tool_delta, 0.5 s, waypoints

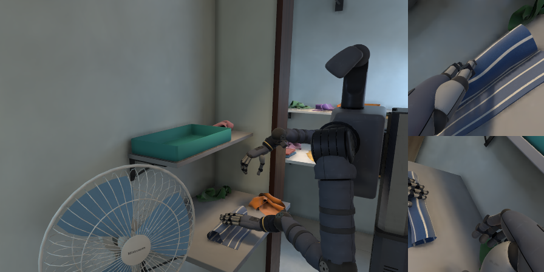R 232 466 1366, -18 98 -4, -96 -18 -20, 51, tips 14 14 124, 21 80 125, 4 80 125, -12 81 122, -28 83 109. L 152 668 1137, -40 88 26, 73 47 -49, 30, tips 55 -104 74, 27 -144 96, 5 -154 101, -18 -146 96, -40 -124 84. Base. Camera 1419, 0 21 98, 100 0 0

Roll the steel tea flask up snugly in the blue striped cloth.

R500500500500500500501t500500500i500500500m500500500r500500500l500500500 L500514497499500500499i500501501m499503501r500501501l500503503
